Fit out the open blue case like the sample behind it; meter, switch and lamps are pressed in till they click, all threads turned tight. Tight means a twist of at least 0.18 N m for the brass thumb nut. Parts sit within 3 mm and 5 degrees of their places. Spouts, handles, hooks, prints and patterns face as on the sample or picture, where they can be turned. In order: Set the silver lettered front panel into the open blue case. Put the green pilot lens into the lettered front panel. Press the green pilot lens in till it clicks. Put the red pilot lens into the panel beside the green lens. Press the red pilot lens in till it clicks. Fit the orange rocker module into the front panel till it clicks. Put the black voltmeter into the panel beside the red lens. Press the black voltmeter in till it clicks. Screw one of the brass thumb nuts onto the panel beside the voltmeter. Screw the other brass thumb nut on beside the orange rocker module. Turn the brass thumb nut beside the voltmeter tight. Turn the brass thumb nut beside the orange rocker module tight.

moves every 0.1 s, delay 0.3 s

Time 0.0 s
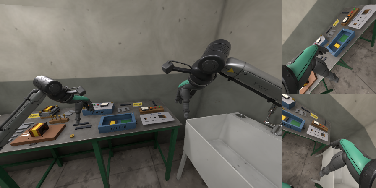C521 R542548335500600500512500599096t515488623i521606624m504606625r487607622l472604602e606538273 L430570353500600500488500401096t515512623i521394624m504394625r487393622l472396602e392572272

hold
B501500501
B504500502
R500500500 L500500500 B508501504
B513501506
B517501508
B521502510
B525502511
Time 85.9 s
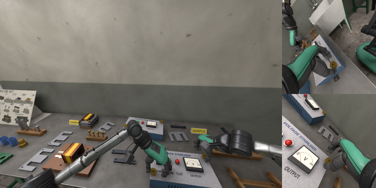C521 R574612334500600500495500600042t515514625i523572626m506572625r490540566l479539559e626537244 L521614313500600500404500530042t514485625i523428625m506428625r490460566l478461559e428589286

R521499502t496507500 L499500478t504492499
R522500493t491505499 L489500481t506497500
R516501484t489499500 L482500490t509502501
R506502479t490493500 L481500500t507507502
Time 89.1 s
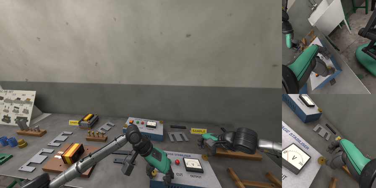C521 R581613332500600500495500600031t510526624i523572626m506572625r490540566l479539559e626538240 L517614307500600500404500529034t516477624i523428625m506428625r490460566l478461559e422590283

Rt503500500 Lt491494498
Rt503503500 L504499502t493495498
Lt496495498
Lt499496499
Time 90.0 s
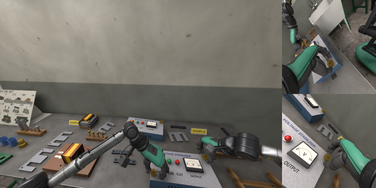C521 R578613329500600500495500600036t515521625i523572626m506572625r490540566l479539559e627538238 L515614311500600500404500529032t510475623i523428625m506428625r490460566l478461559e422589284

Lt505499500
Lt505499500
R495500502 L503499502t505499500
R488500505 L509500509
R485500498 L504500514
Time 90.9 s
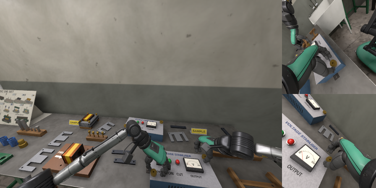C522 R573613327500600500495500600036t515521625i523572626m506572625r490540566l479539559e626538239 L515614315500600500405500530034t517477624i523428625m506428625r490460566l478461559e424588285

R527501499m500493499 L491501475i501506500
R521500506m500491498 L500501478i500507500
R510500518e497493516 L515501484i500503500
R496500521i499493499m500499500 L521499496i500501500m501506498
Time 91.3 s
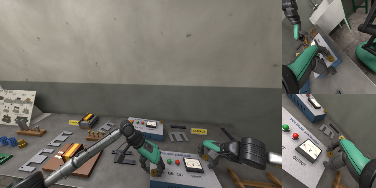C522 R579613324499600500494500600040t515521625i525578626m506575626r490540566l479539559e628540232 L510614310501600501404501529039t516478624i524426625m505422626r490460566l478461559e418589281

R486500511i500498499m500501500 L513500511i500499500m500501500
R481500500 L506500520
R478499500i500501500 L508499519
R482499496 L503498517t498499500
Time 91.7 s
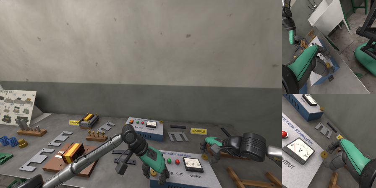C521 R581613330500600500495500600035t515521625i523572625m507571625r490540566l479539559e627538238 L515614307500600501404500530034t515478624i524429625m506428625r490460566l478461559e422590283

R490500483 L488500515
R502500478 L478500506
R514499485 L482499491
R522499495 L489500479
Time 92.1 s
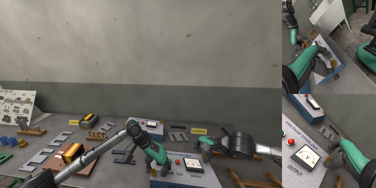C521 R573613329500600500495500600036t515521625i523572625m507572625r490540566l479539559e626538239 L517614315500600500405500530036t515479624i524428625m506428625r490460566l478461559e424588285

R527501499 L491501475
R521501507i500499500m498491498 L500501478i500507499
R511501519i499493500m499494499 L515501484m501507498
R496499520i499493499m500499500 L521500496i500501500m501506498
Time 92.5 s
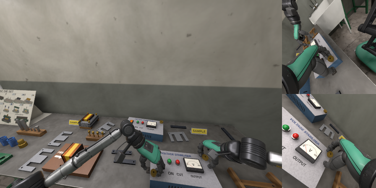C522 R578613324500600500494500600041t515521625i524576626m507578626r490540566l479539559e628540232 L511614311501600501404501529040t515479624i524424626m505423626r490460566l478461559e418589281

R486499510i500498500m500501501 L513500511i500499500m500501499
R481500500 L506499519m500499500
R478500501i500501500m500501500 L508499519m500499501
R482499496i500501500 L503499516
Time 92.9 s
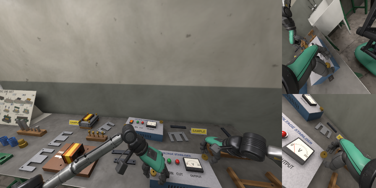C521 R581613330500600500495500600035t515521625i524571625m506571625r490540566l479539559e627538238 L515614308500600501404500530035t515479624i524429625m506429625r490460566l478461559e422590283

R490500483 L487500515
R502500477 L478500506
R513500485 L482499491
R522499496 L489500479
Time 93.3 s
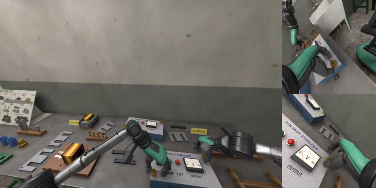C521 R573613329500600500495500600036t515521625i524572625m506572625r490540566l479539559e626539239 L517614315500600500405500530037t515479624i524428625m506428625r490460566l478461559e424588285

R528500499m499494499 L491500475i501506500
R521500506m499491498 L500501478i500507499
R510500519i498493499 L515501484i500503500m501507498
R496500521i498492499m500499500 L521500496m500506498
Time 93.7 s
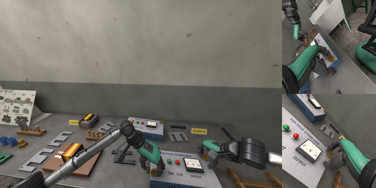C522 R580613324500600500494500600041t515521625i525578626m506575626r490540566l479539559e628540231 L510614310501600501404501529040t515479624i524426625m506422627r490460566l478461559e418589281

R486500510i499498500m500501501 L513500511i500499500m500501499
R481500500 L506500519m500499500
R478499500i501501500m500501500 L508499519m500499501
R482499496 L503498516
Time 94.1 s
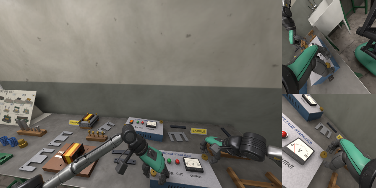C521 R580613330500600500495500600035t515521625i523571625m506571625r490540566l479539559e627539237 L516614308500600500404500530036t515479624i524429625m506429625r490460566l478461559e422590283

R490500483 L488499515
R502500478i500501500 L478500506
R514500485 L481500491
R522500496 L490500479
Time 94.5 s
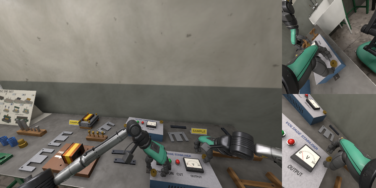C521 R573613329500600500495500600036t515521625i524572625m506572625r490540566l479539559e627539239 L517614315500600500405500530037t515479624i524428625m507428625r490460566l478461559e424588285

R528501501m499494499 L493501474i500506500
R517500505m499491498 L500500482i500507499
R498499508i498494500 L509499499i500503500m501506498
R485498508i498493500m500499500 L513498511i500501500m500505498
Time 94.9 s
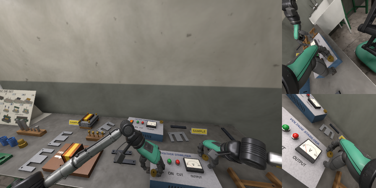C522 R578613324500600500494500600040t515521625i525576626m507578626r490540566l479539559e628541232 L511614311501600501404501529040t515479624i524424625m506424626r490460566l478461559e418589281

R489499506m500501501 Li500499500m500501499
L503500503i500499500
Ri501501500m500501500 Lm500499501
hold
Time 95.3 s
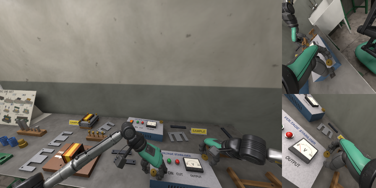C521 R578613327500600500495500600035t515521625i523571626m506571625r490540566l479539559e627540236 L514614311500600500404500530035t515479624i524429625m507429624r490460566l478461559e422589283

hold
hold
hold
hold
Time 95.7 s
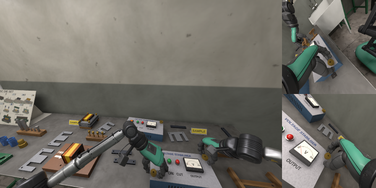C521 R578613327500600500495500600036t515521625i524572626m506572625r490540566l479539559e627540236 L514614312500600501404500530036t515479624i524428625m507428625r490460566l478461559e422589284

hold
hold
R500500501
hold
hold
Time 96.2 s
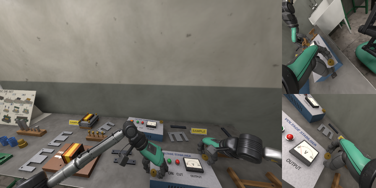C521 R578613327500600500495500600036t515521625i524572626m506572625r490540566l479539559e627540236 L514614312500600501404500530036t515479624i524428625m507428625r490460566l478461559e422589284

hold
Rt500503500i500496500m500497500 Lt500497500i500502500m500503500
Rt500506500i500494500m500495500 Lt500495500i500505500m500505500
Ri500493500 Lt500495500m500505500
Rt500505500i500493500m500495500 Lt500495500i500505500m500505500
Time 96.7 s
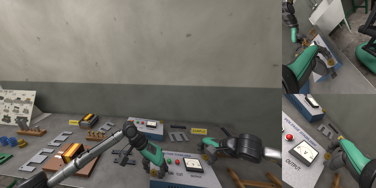C521 R578613328500600500495500600035t515521625i524571626m506572625r490540566l479539559e627540236 L514614312500600500404500530035t515479624i524428625m507428625r490460566l478461559e422589284

Rt500505500i500493500m500495500 Lt500496500i500505500m500505500
Rt500505500i500493500m500495500 Lt500496500i500505500m500505500
Rt500505500i499499499m501500500 Lt500501500i500505500m500505500
Rt500506498i499494498m500497499 Lt500495499i499502500m500503499
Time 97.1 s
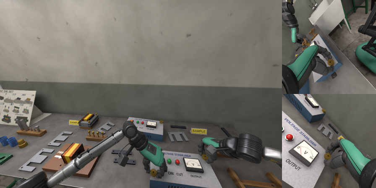C521 R578613328500600500495500600022t515528625i524564626m506566625r490540566l479539559e627540236 L514614311500600500404500530023t515473624i524434625m507435625r490460566l478461559e422589283

Rt501518494i498489496m499491496r500500497l500501498 Lt502482494i499508497m499508496r500500498l501500498
Rt503528488i497482493m499485493l501500497 L499500500t503470489i498512495m499513494r500500497
R500499499500502500500t503530487i496481493m499484493r500500497 L499500500500502500500t504468487i498515494m499514493l501499497
R500499499500511500500t503530487i496481493r500500497l501501498 L500499499500510500500i497516494m499515493r500500497
R500499499499521500500r500500497l501500498 L500499499500520500500r500500497l500500498
